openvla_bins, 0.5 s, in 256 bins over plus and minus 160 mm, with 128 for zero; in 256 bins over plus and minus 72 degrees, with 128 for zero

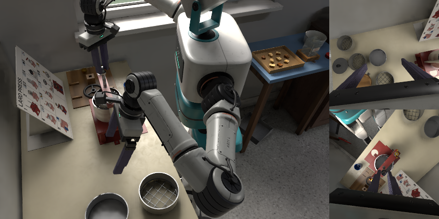R -244 -161 1078, -3 69 72, -60 56 -57, 25. L -151 123 824, -36 71 60, -29 -70 65, 128. Base. Camera 997, 4 -69 -72

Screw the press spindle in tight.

128 128 128 128 118 118 1 128 128 128 128 128 128 255 128 128 128
